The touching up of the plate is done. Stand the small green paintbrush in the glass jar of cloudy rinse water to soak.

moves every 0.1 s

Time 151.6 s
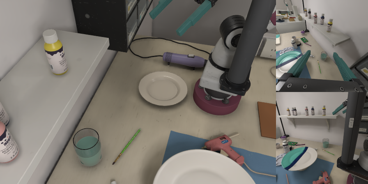C546 R512581380431546444436497577080

R500500500500500500460
R497504499501499499460
R493510499503497497460
R488519498504496494466
R484527497506494493500
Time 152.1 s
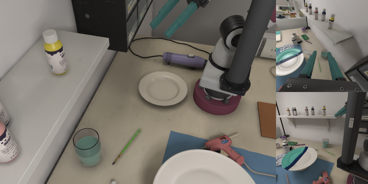C546 R509585379435551444433497575037

R480537495507493492500
R478545495508492491500
R478551495508492491500
R480554495508492491500
R483556495508493492500
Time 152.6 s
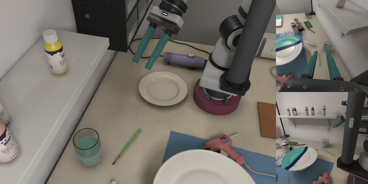C546 R498611376454569444422499563030

R485557495507494493500
R488558496507494494500
R492558497507495495500
R496558498508495495500
R498559499508496495500
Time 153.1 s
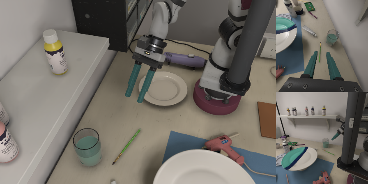C546 R493641373467580449416500554030

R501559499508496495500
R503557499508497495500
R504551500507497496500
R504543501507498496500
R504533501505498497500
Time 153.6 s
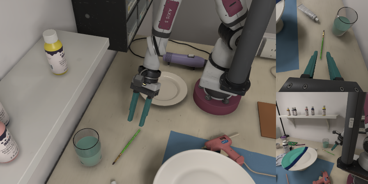C546 R494668373477588458413500550030

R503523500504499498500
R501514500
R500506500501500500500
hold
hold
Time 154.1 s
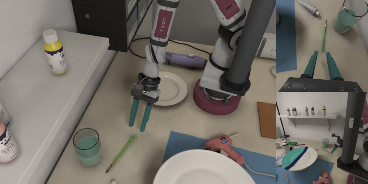C546 R495673373478589460413500549030

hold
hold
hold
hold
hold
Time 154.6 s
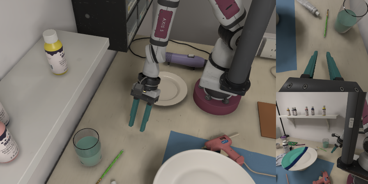C546 R495673373478589460413500549030

hold
R496497494499500501500
R491495487499501502500
R485494479498502502500
R480496473497502502500
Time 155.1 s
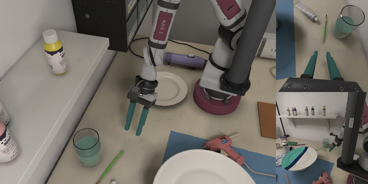C546 R491671367475588459414499551030

R478500470497502502500
R479503470497502502500
R484505476497501501500
R489506484
R494504492499501500500
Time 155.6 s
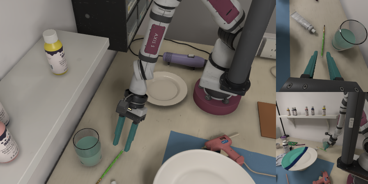C546 R483673355473586456415500552030

hold
R499499500
hold
hold
R499504499
R498509497
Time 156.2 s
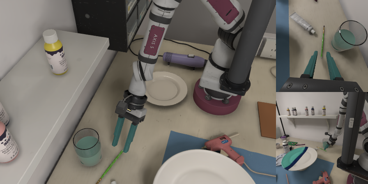C546 R482673354473586456415500553030

R497512496
R496512496
R497511497
R497509497499501501500
R498506498
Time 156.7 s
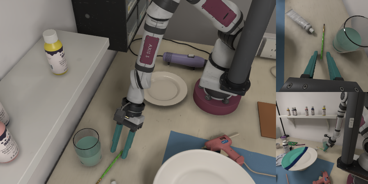C546 R481679352472585456415500553030

R499503498
R500501499
hold
hold
R500500500500500500470
hold
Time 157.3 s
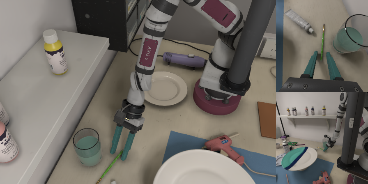C546 R481680352472585456416500554030

hold
hold
hold
hold
hold
hold
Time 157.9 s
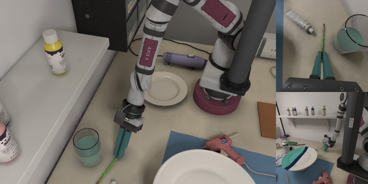C546 R481680352472585456416500554005

R501492502501499500500
R501483503502499501500
R501473505506497504500
R499465507510493508500
R498461508515489511500
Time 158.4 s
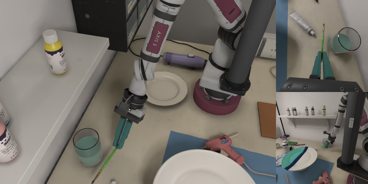C546 R481668354468587462413488547005

R498461508518487513500
R498463507520486514500
R496465506521485514500
R493466506521485514500
R491466507521486514500
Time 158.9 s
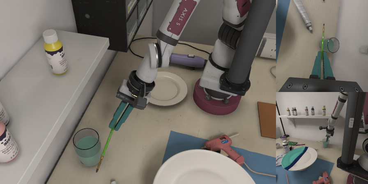C546 R478649358452586482412454513005

R490467507522486513500
R489467506523486512500
R488468506523487511500
R487469506524487511500
R487471506524488510500
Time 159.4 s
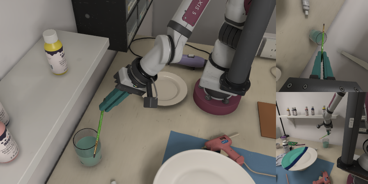C546 R472632361436577502426439470005

R487474506525488509500
R486479507526489507500
R485485507525490506500
R486491506522492505500
R488495505519493503500
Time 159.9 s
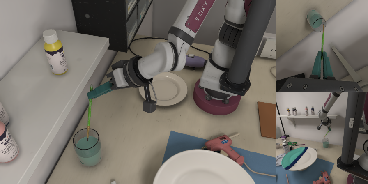C546 R465624364426564520441452435005

R491497504515495502500
R493498503510497501500
R496500502505498501500
hold
hold
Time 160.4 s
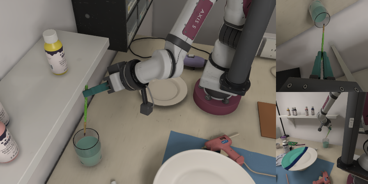C546 R463624365423560524445459427005

hold
R500503500
R500508499
R500516498
R499522497500501500500
R499528496
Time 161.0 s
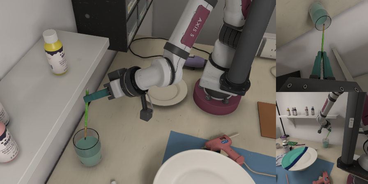C546 R462629365423559525445459427005

R499531495499500500500
R499532496499500500500
R499530496
R500526496
R500521497
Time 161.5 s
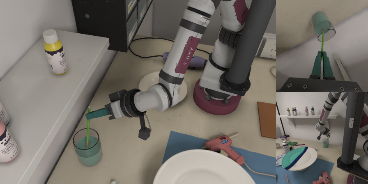C546 R462645362423559525445459428005

R500516498
R500511499
R500507499
R499505499
hold
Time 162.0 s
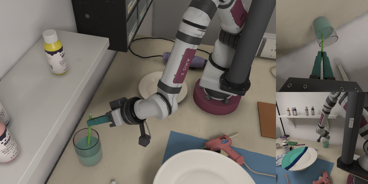C546 R462650362424560525445459428005

hold
hold
R500500500500500500521
hold
hold
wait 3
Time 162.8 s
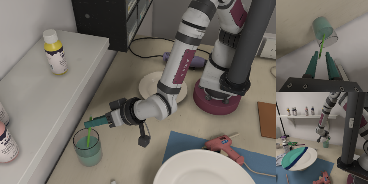C546 R462651362424560525445459428026

hold
hold
R502498500
R505496499499500499500
R509492497498500497524
R514487495498499494500
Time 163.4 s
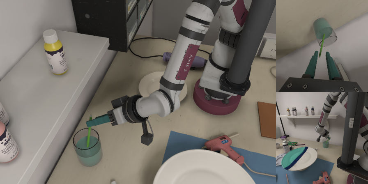C546 R464648361425562523444459428026

R518483493497499491540
R520480491495500489540
R518480490495500489538
R515482490496500490500
R510487492497499491500
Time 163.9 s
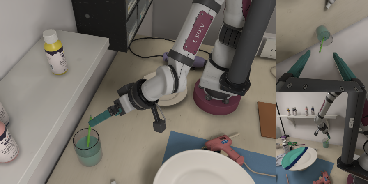C546 R474639357437576518438465430080

R506491494497499494500
R503495497498500497500
hold
hold
R500500500
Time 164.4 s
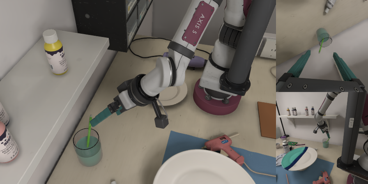C546 R475637355440579516437466431080

hold
hold
hold
hold
hold
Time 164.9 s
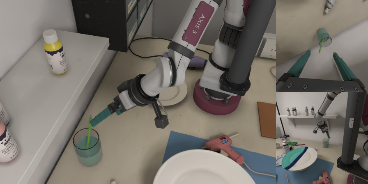C546 R475637355440579516437466431080

done
